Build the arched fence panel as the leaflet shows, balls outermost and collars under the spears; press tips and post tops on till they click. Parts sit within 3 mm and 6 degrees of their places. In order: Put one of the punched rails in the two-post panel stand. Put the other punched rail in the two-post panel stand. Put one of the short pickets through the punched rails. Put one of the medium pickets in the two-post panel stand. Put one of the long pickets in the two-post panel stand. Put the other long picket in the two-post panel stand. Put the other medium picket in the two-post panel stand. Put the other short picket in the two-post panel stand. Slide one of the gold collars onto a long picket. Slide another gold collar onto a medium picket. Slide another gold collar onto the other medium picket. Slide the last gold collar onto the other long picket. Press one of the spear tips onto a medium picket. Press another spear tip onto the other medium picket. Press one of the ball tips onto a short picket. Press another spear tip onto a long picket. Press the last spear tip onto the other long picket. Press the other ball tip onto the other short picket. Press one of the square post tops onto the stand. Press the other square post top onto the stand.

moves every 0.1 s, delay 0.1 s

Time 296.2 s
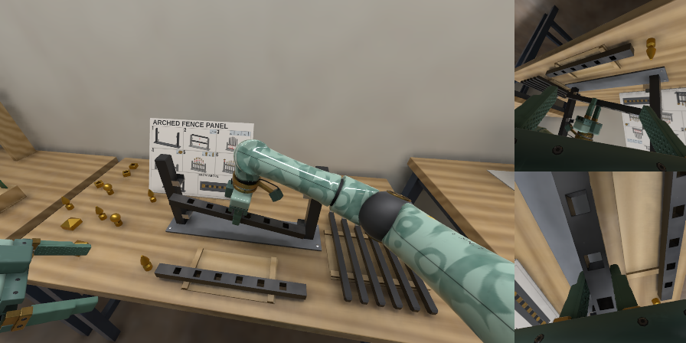C536 R488610355479598503488500401027e562567318 L430587299555571544438500578110e369547210 E486536

R504497517
R504498519501500500500
R504499519
R502503514501500497500
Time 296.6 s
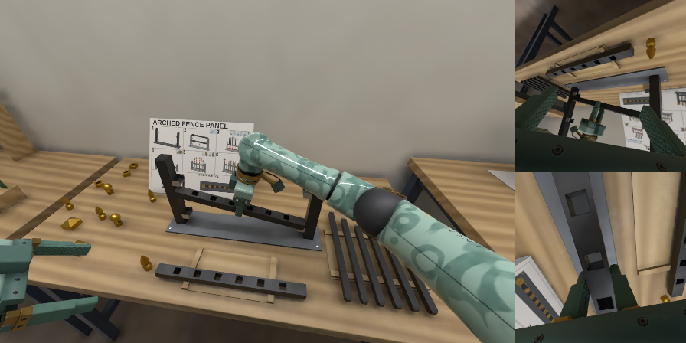C536 R489609362478597503488500401027e559565318 L430587299555571544438500578110e369547210 E486536

R502507507500501495500
R501509502499501493500
R501510500499500493500
R500510499500499493500
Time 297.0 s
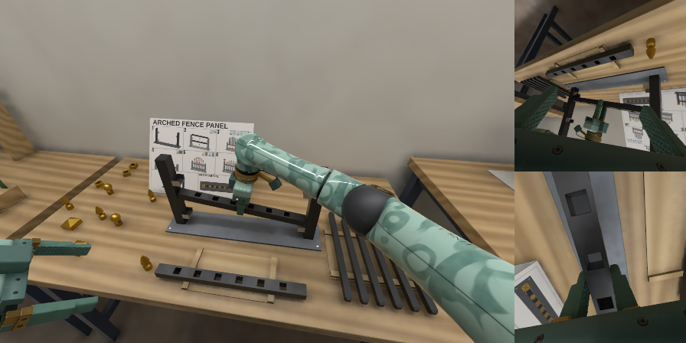C536 R489613366486599502487500401027e554564318 L430587299555571544438500578110e369547210 E486536

R501510499500500493500
R501510499499500492500
R501510499499500493500
R501512499500500496500
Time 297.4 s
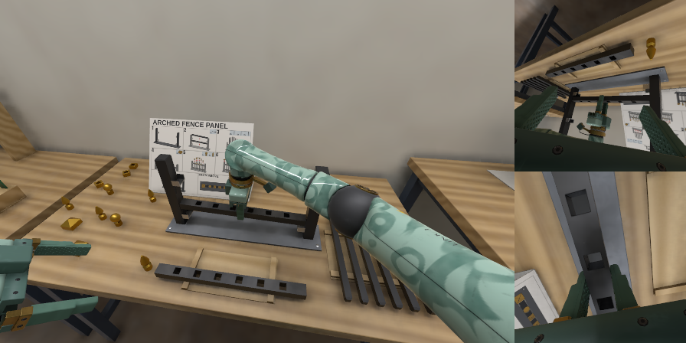C536 R489618366497600501488500401027e547563317 L430587299555571544438500578110e369547210 E486536

R501513500500500498500
R500513499
R500511500
R500506499
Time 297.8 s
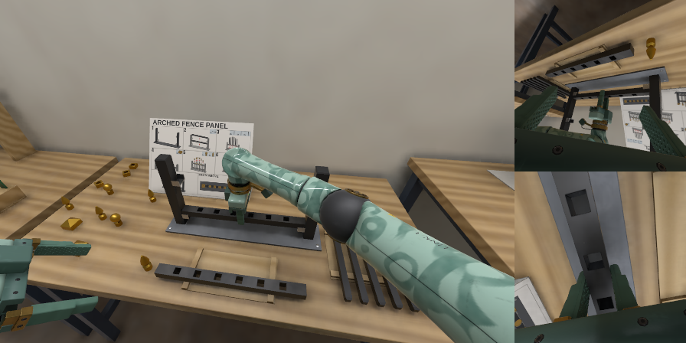C536 R490624366500600501488501401027e543565316 L430587299555571544438500578110e369547209 E486536

hold
hold
hold
R500500499500500500518
hold
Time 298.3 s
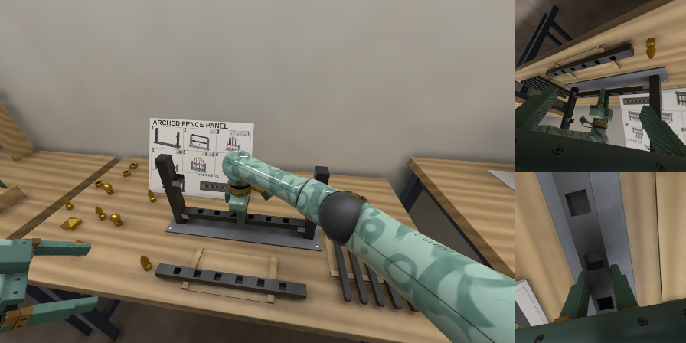C536 R490626366500600501488501401027e542565315 L430587299555571544438500578110e369547210 E486536

hold
hold
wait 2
R500484497
R499471491
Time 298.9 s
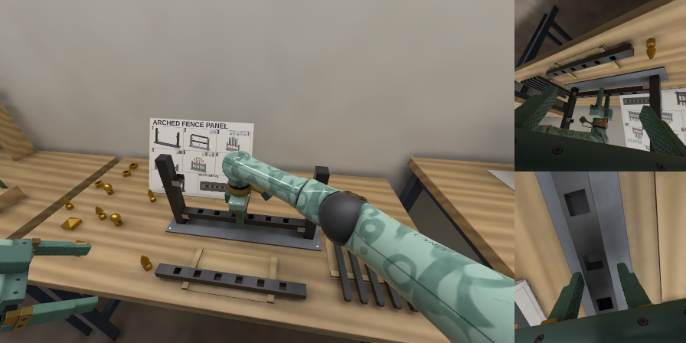C536 R490626366500600501488501401045e542565315 L430587299555571544438500578110e369547210 E486536

R496474474
R494488456
R493499445
R493504442
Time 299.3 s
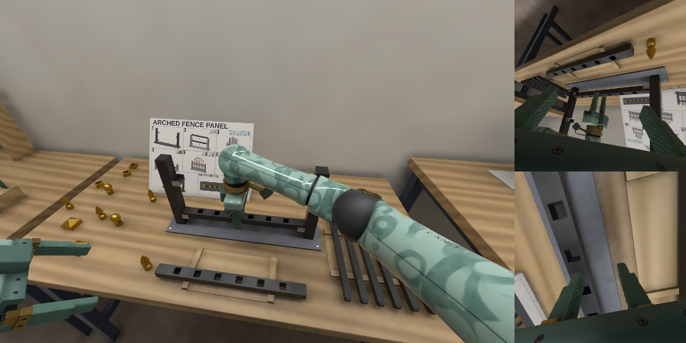C536 R488617355499600501488501401045e550566317 L430587299555571544438500578110e369547210 E486536

R492505442
R492505443
R493505448
R495504456
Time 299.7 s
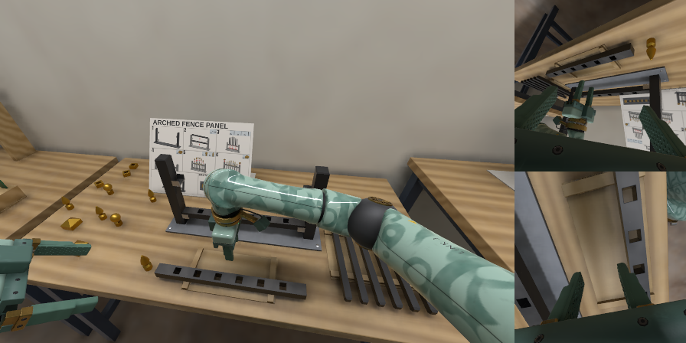C536 R485619332499600502488502401045e556570316 L430587299555571544438500578110e369547210 E486536

R497503472499500500500
hold
R500500498
hold
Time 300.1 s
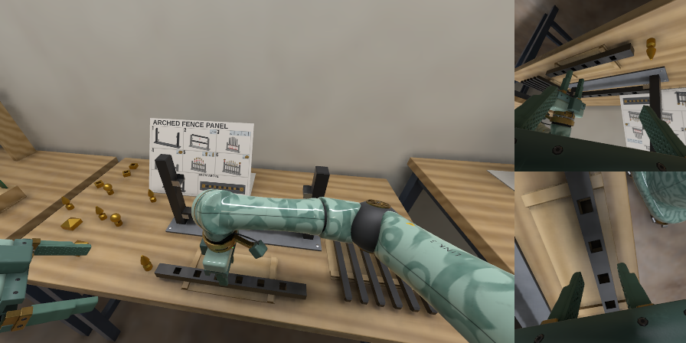C536 R484620320499600501488501401045e556571316 L430587299555571544438500578110e369547210 E486536

R500501499
R500510500
R501519500
R501522500500500501500
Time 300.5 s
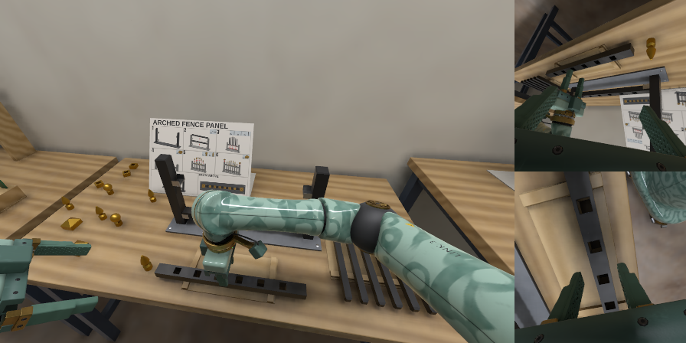C536 R484622320500600501488501401045e556572315 L430587299555571544438500578110e369547210 E486536

R501522500
R500520501
R500517500
R500510499
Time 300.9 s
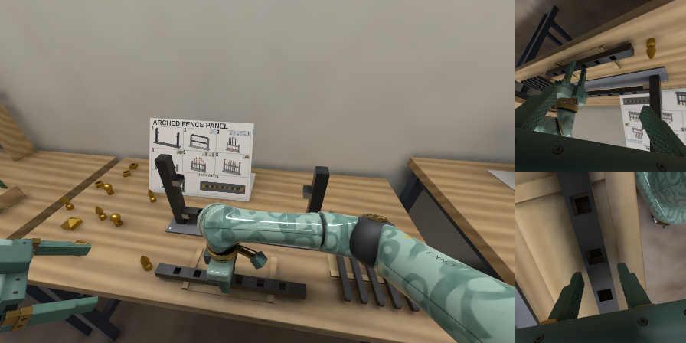C536 R484631320499600500488500401045e557578312 L430587299555571544438500578110e369547210 E486536

hold
R500500500
hold
R500500500500500500460
R500499499500500500460
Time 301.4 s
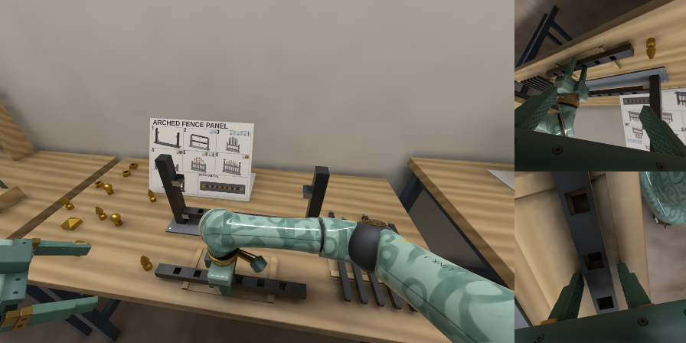C536 R484634320499600500488500401045e557580311 L430587299555571544438500578110e369547210 E486536

R501499499500500500460
R501499500500500500490
R500497500500500500490
R500488500501500500490e500497502
R500478500
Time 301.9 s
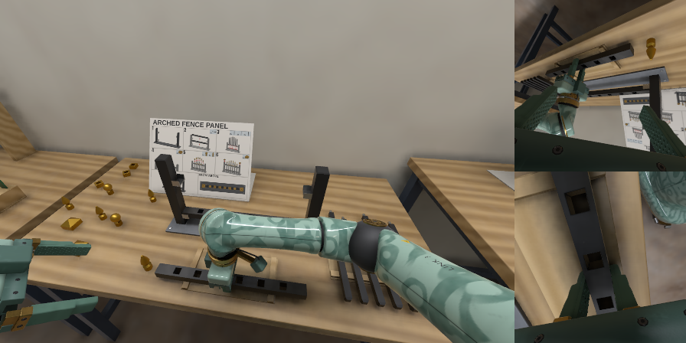C536 R484634320499600500488500401027e557580311 L430587299555571544438500578110e369547210 E486536

R500472500500500500500
R500472499
R500482499
hold
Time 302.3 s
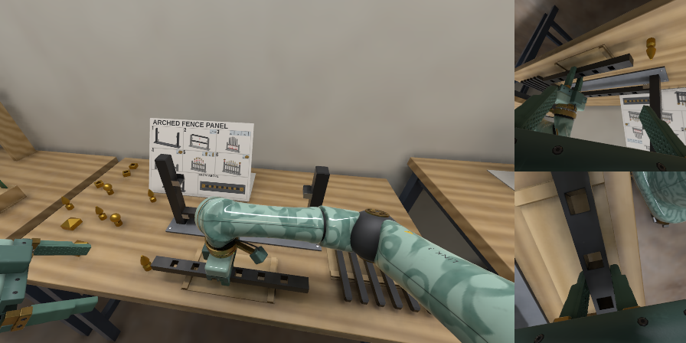C536 R484624320499600501488501401027e557574314 L430587299555571544438500578110e369547210 E486536

R500498500
hold
R500496500
R500484500
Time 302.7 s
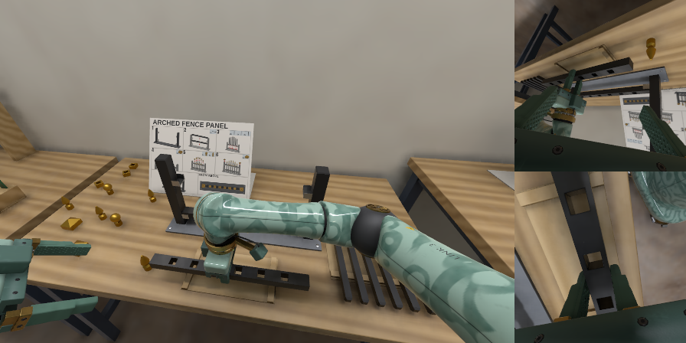C536 R484623320499600501488501401027e557573315 L430587299555571544438500578110e369547210 E486536

R501470501
R501456502
R500447503
R500443506e498461511
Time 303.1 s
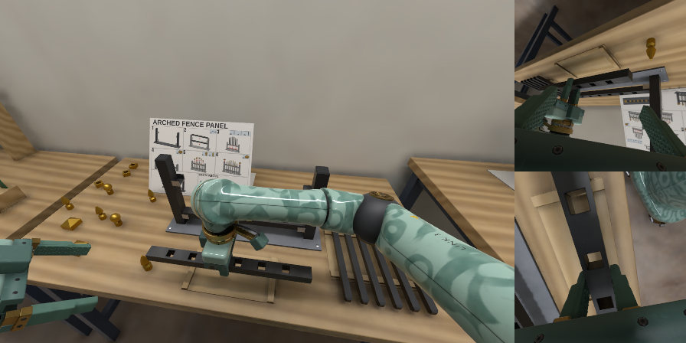C536 R484612320499600501488501401027e557566318 L430587299555571544438500578110e369547210 E486536

R501443510
R502445515
R503447521
R504452529
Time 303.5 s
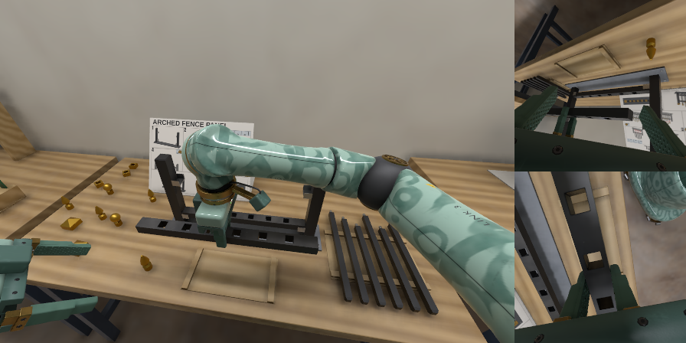C536 R485589324499600501488501401027e556548322 L430586299555571544438500578110e369547209 E486536

R506458537
R507467544e493483499
R507475548
R507482551
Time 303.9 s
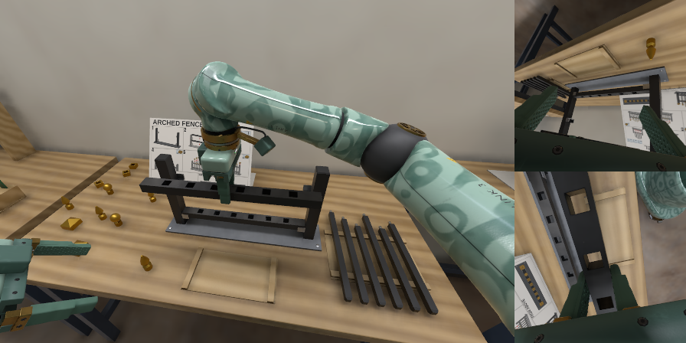C536 R487572339499600500488500401027e555537322 L430586299555571544438500578110e369547210 E486536

R507486551
R507490544501501499500
R506493534
R503496519
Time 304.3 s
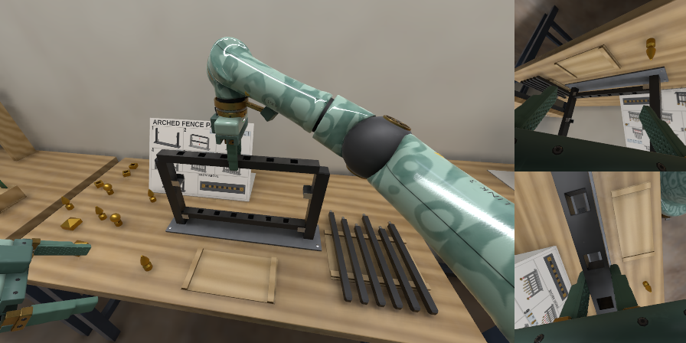C536 R489566360499600499488499401027e546533320 L430587299555571544438500578110e369547209 E486536

hold
hold
hold
R500502499
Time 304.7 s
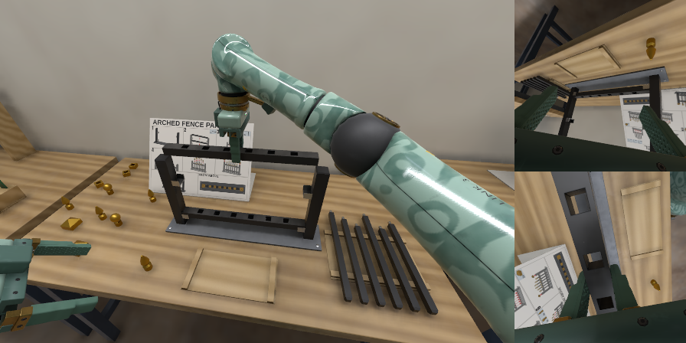C536 R490565365500600501488501401027e542532319 L430587299555571544438500578110e369547210 E486536

R500506499500500501500
R500509499
R500511499
R500516499499500500500
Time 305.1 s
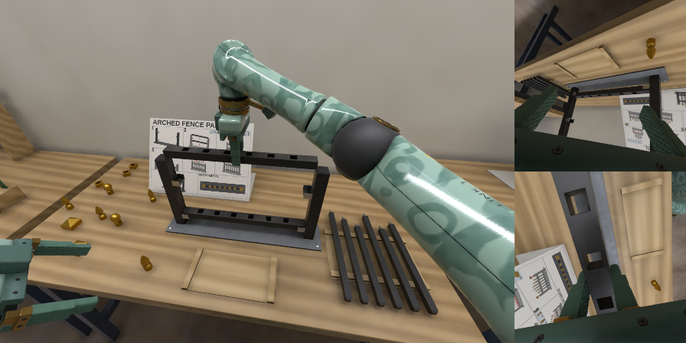C536 R490568365499600501488500401027e543534320 L430587299555571544438500578110e369547210 E486536

R500523499
R500532500
R500536500
R500528499
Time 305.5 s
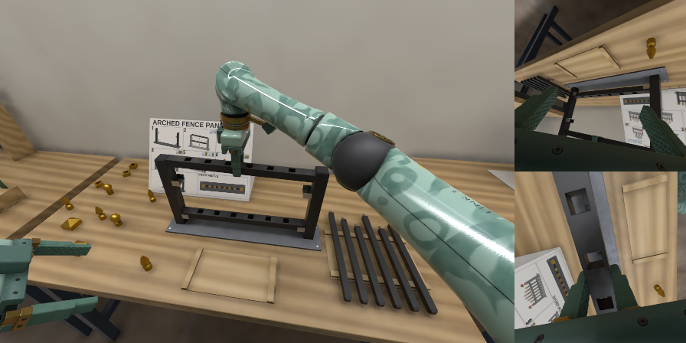C536 R489578365499600500488499401028e544541320 L430587299555571544438500578110e369547210 E486536

R500519498
R500514499
R500513499
R500508499
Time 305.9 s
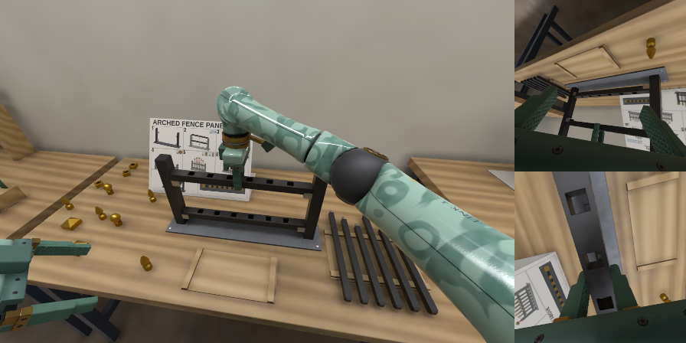C536 R489588365499600500488500401027e545547320 L430587299555571544438500578110e369547210 E486536

hold
hold
hold
R499500498500500502518
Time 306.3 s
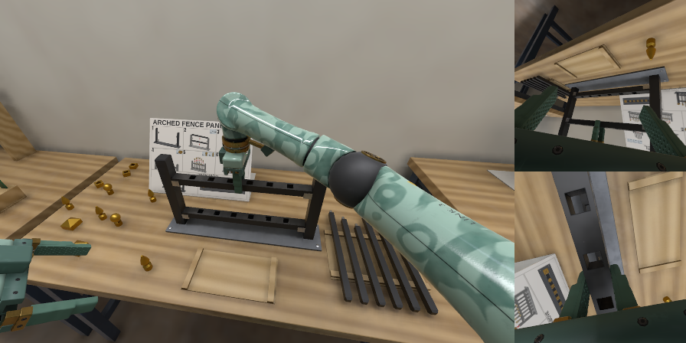C536 R490591366500600500488500401027e544548320 L430587299555571544438500578110e369547210 E486536

hold
hold
hold
hold
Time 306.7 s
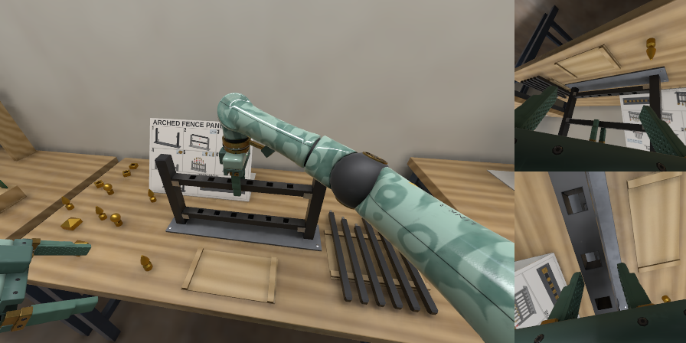C536 R489591365499600500488500401045e545548320 L430587299555571544438500578110e369547210 E486536

hold
R503484501500499500482
R507470503499497500500
R522470508499492501500
R537479513498485502500
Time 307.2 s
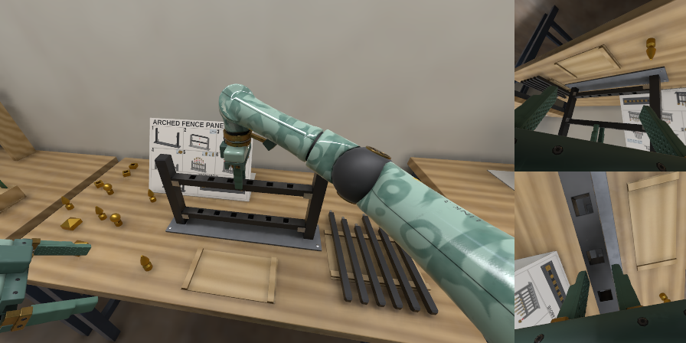C536 R491585366499600499489499401028e546545320 L430587299555571544438500578110e369547210 E486536

R551487518498482503500
R551492518498481503500
R548495517498480502500
R547497515498480502500
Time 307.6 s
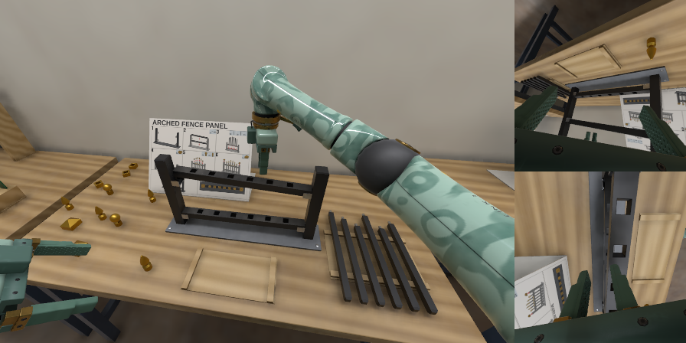C536 R508579373495600496513497401027e557543322 L430587299555571544438500578110e368547209 E486536

R547500512498480503500
R547504510499481503500
R545508506499481502500
R543511503498480502500
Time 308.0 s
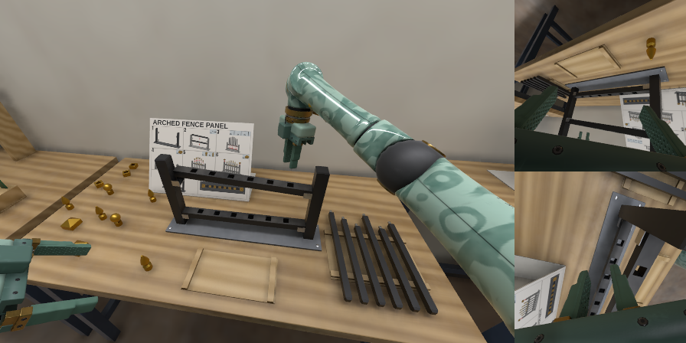C536 R528579379493599491542495409027e566544322 L430587299555571544438500578110e368547210 E486536

R542515499498480502500
R541519496498481503500
R539523493498481503500e528514493
R538526490498481503500e530514491
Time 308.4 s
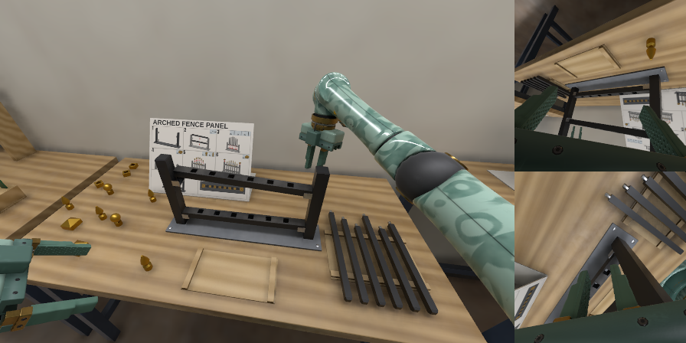C536 R546585379492599487566495425027e576549321 L430587299555571544438500578110e369547210 E486536

R537530487498480503500e529518489
R537532485498480503500
R536534484498481503500
R536534483498481503500
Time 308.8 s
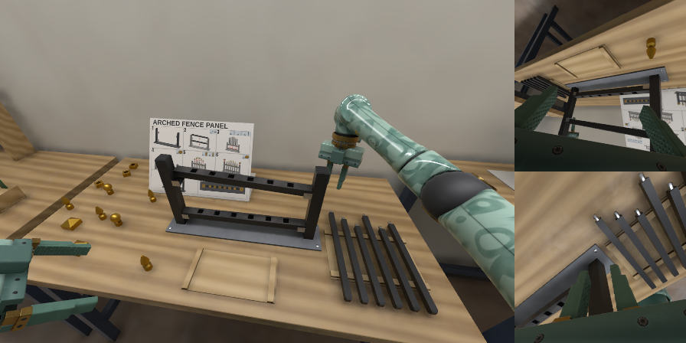C536 R562598374493598482585497448027e588557317 L430587299555571544438500578110e369547210 E486536

R536534482498481502500
R535534483498481502500
R532531485498482502500
R527526487499485502500
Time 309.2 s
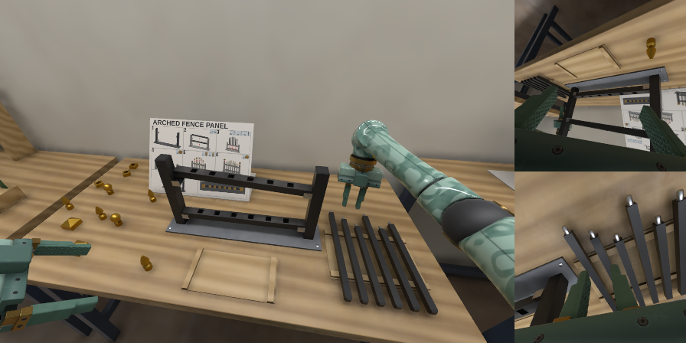C536 R577613368495597477596499473027e597566310 L430587299555571544438500578110e369547210 E486536

R516515492499491502500
hold
hold
R500499499
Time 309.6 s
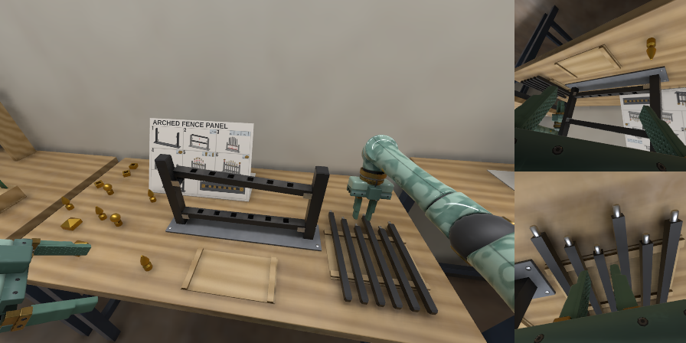C536 R584620364496597475599501488027e599570307 L430587299555571544438500578110e368547210 E486536

hold
hold
R500509498
R500518496
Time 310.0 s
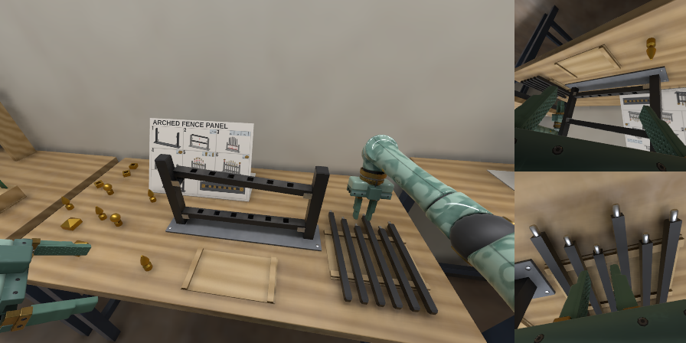C536 R584620364496597475599501487027e600570307 L430587299555571544438500578110e369547210 E486536

R500522494
R499520494
R499519495
R499517495
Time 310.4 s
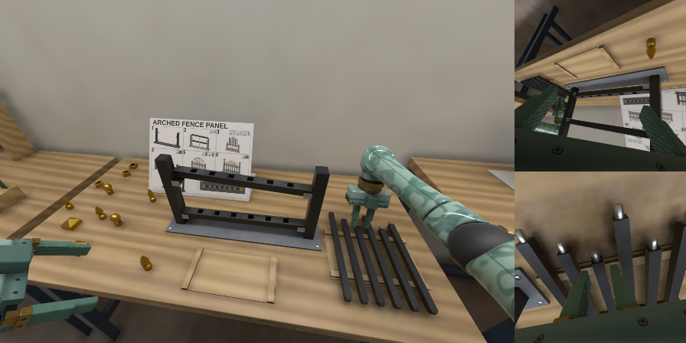C536 R584628362496597475599501487027e599574305 L430587299555571544438500578110e369547210 E486536

R500510497
R500503499
hold
R500499499500499499500
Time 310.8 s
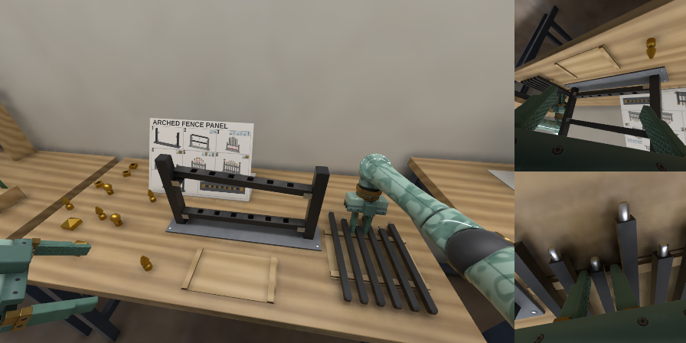C536 R584633361496597475599501487027e599576304 L430587299555571544438500578110e369547210 E486536

hold
R500499500500500500500
hold
hold
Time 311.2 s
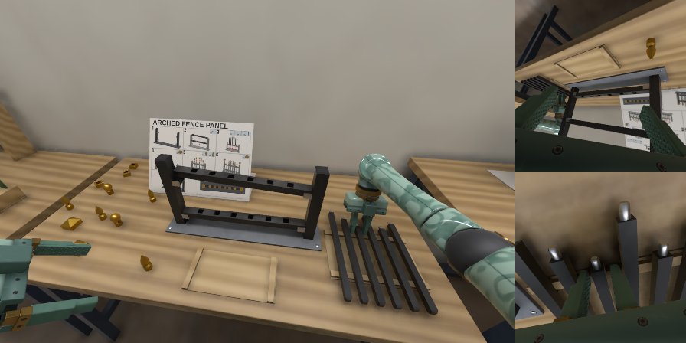C536 R584633361497597475599500488027e599576304 L430587299555571544438500578110e369547210 E486536

R500500499500500500472
hold
hold
hold
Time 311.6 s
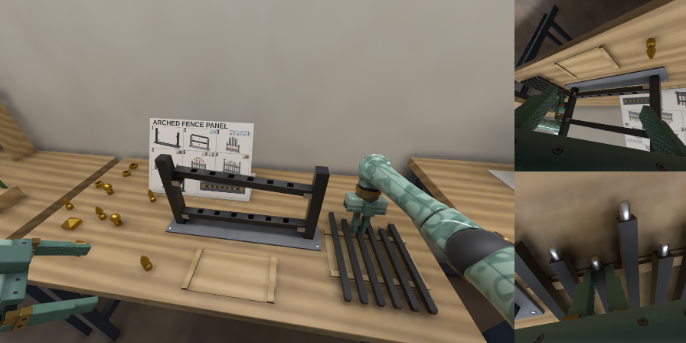C536 R584633361497597474599500488015e599576304 L430587299555571544438500578110e369547210 E486536

R501497500
R501485500
R500471500
R500464499
R500465499
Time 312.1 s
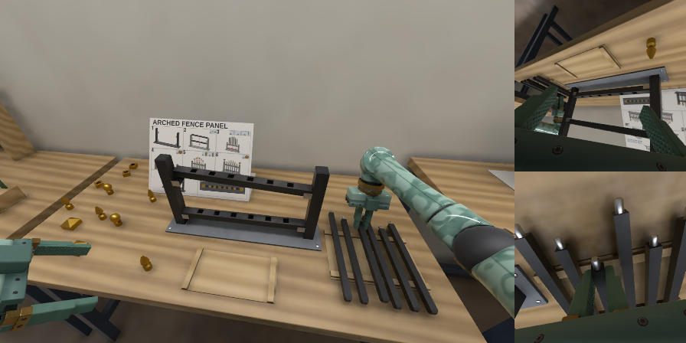C536 R584625361497597475599500488015e601574304 L430587299555571544438500578110e369547210 E486536

R500477500
hold
hold
hold
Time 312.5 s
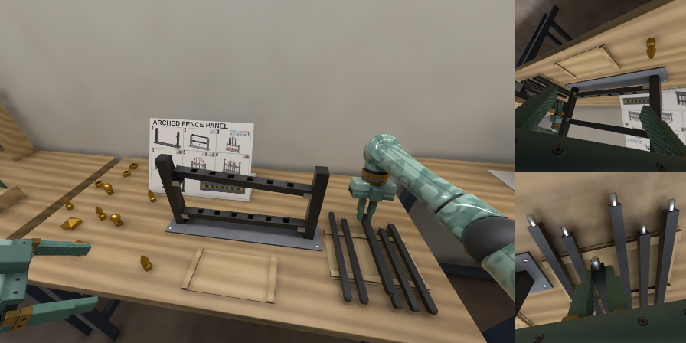C536 R584618361497597475599500488015e603570305 L430587299555571544438500578110e369547210 E486536

R493485498505500499500
R485470497511500499500
R480460494515500498500
R477456494517500498500
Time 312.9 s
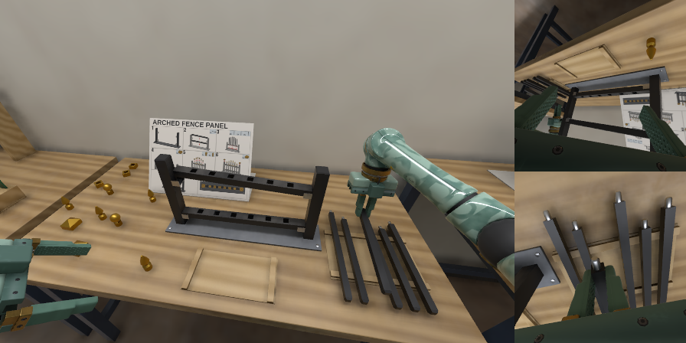C536 R580610360498599486599500488015e607568302 L430587299555571544438500578110e369547210 E486536

R475453494518500498500e514488493
R475452494517500498500
R476452494517500498500
R476452494518500498500
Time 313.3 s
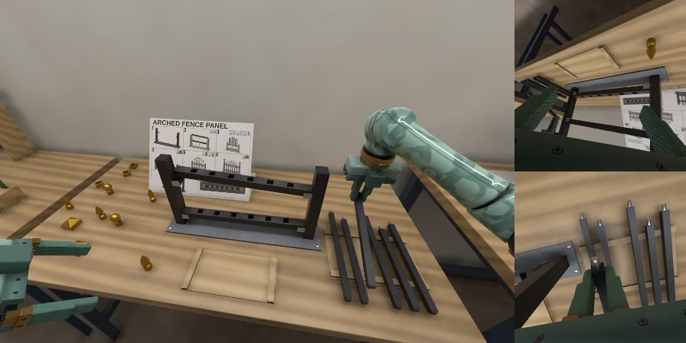C536 R570591358502599513599500488015e614563300 L430587299555571544438500578110e369547210 E486536

R475452494518500498500
R476451494518500498500
R476451494518500498500
R476451494518500497500
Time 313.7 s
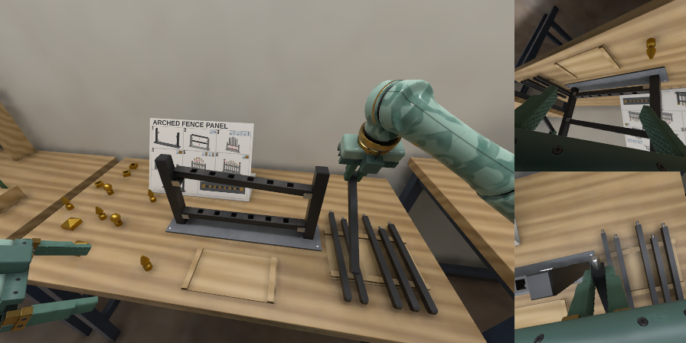C536 R560571355505592539599500487015e614555302 L430587299555571544438500578110e369547210 E486536

R475450494518499497500e490469513
R475450494518499498500e490463511
R476451494518500498500e489458509
R476453494518500498500e487460508
